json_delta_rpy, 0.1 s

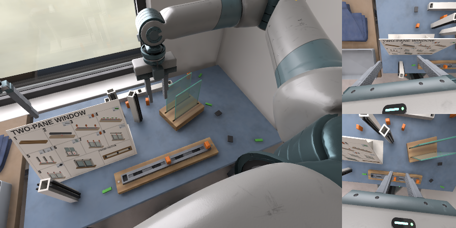R 511 -207 333, -1 0 -100, -17 -99 0, 45. L 610 251 374, 0 0 -100, 0 -100 0, 128. Base. Head -30 54. Camera 120 -37 809, 51 -29 -81, -50 -87 0

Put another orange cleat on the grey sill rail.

{"right": {"position": {"x": 20.0, "y": -3.2, "z": -17.6}, "rotation": {"roll": 0.0, "pitch": 0.2, "yaw": -1.5}}}
